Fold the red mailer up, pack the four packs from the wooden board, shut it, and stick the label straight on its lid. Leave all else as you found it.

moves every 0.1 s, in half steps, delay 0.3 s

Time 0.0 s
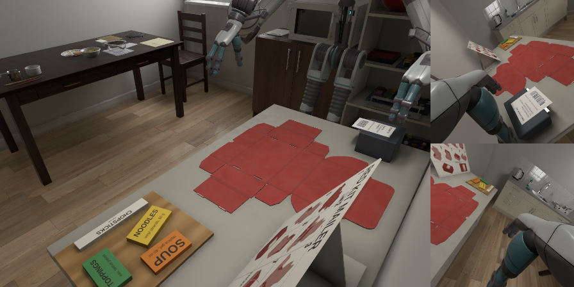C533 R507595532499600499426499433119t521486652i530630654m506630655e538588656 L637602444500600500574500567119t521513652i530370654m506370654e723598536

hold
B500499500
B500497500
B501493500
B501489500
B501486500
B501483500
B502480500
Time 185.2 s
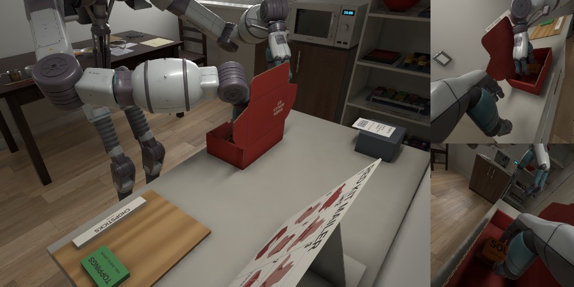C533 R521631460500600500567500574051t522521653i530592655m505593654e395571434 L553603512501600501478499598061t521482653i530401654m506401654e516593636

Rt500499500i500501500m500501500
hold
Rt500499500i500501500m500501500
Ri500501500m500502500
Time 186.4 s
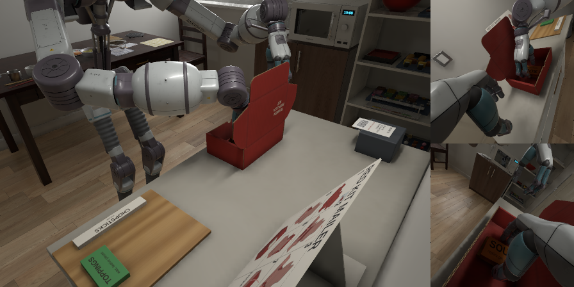C533 R521632460500600500567500574070t521513653i530603655m505603655e395572434 L553603512501600501478499598061t521482653i530401654m506401654e516594636

R500456500
R497414497
R483394486
R462414473e468458470
R440446451e443470467
R424472435t500499500i500501500m501501500e426482468
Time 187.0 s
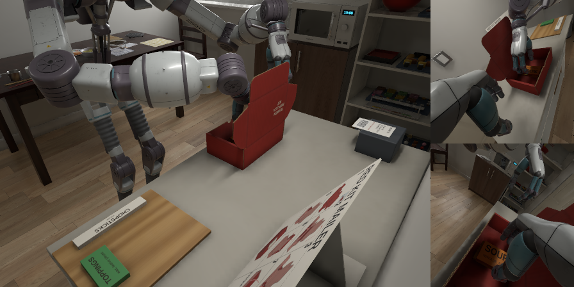C533 R521621460500600500567500574070t521513653i530603655m505603655e394568432 L553603512501600501478499598061t521482653i530401654m506401654e516594636

R413498430t500496500i500504500m501505500e417496471
R413500430t500492500i500508500m500508500e416496475
R413496430t500490500i500510500m500510500e418492480
R413496430t500489500i500511500m500511500e420490482
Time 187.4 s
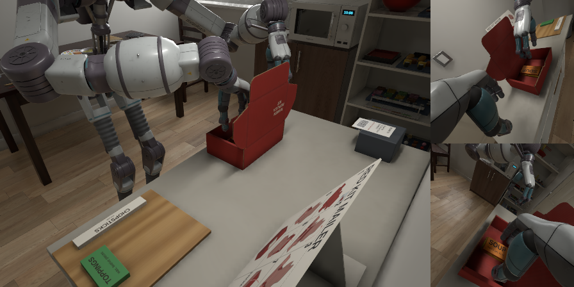C533 R508612450500600500567500574071t521512653i530604655m506603655e384562426 L552603512501600501478499598061t521482653i530401654m506401654e516593636

R417498427t500489500i500511500m500511500e425490486
R422504424t500488500i500510500m500511500e430492490
R435502422500512500500t500489499i500507500m500511500e435490492
R447504424499524502500i500506499e439490495
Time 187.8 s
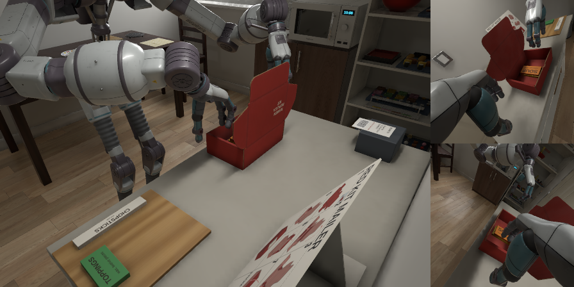C533 R488611434500600500567500574099t521499653i530618655m506618655e362560421 L552603512501600501478499598061t521482653i530401654m506401654e516594636

R456506429499534502500e441490495
R462506431500538500500e444490497
R463508431500540500500e444490498
R464508429500540500500
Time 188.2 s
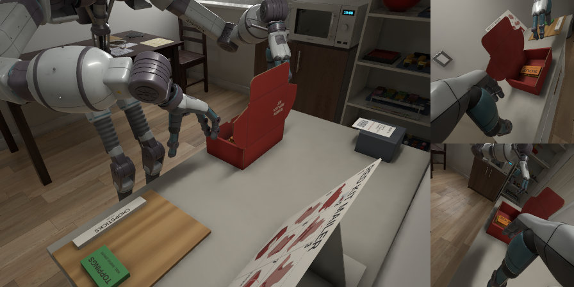C533 R477612420500600500575500566118t521489653i530626655m506628655e352559420 L552603512501600501478499598061t521482653i530401654m506401654e516593636

R462508429498540499500
R462508431498540499500
R463506431500538500500
R463506431500538500500
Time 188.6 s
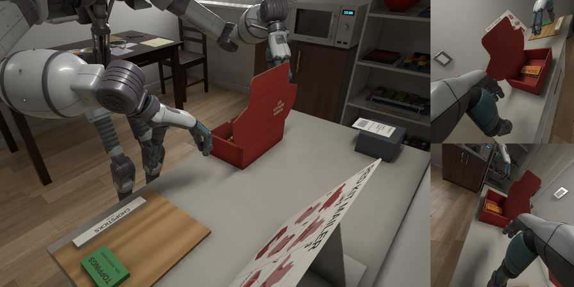C533 R470613405500600500590500543119t521488652i530628654m506628655e341557419 L552603512501600501478499598061t521482653i530401654m506401654e516593636

R464508429498540499500e461484502
R462508429497540501500e461482502
R464506429498540499500e468484502
R463508431498540499500
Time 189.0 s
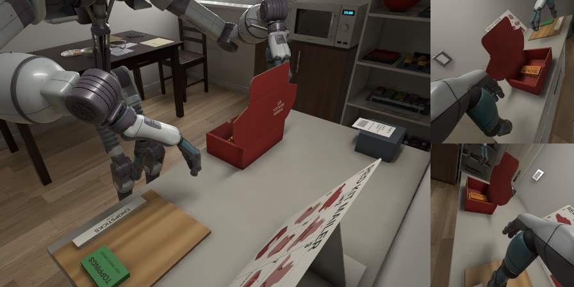C533 R462614391500600501599500516119t521488652i530628654m506628655e331556420 L552603512501600501478499598061t521482653i530401654m506401654e516593636

R463506431498540499500
R462506431500540500500
R462506429500538500500
R462506429497538501500
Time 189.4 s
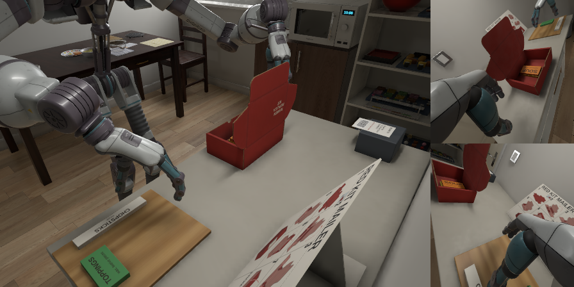C533 R454616377500600500599500487119t521488652i530628654m506628655e325553420 L553603512501600501478499598061t521482653i530401654m506401654e516593636

R463510431497540501500
R463512431497540501500
R465518432498540499500e496496499
R469530435498538499500
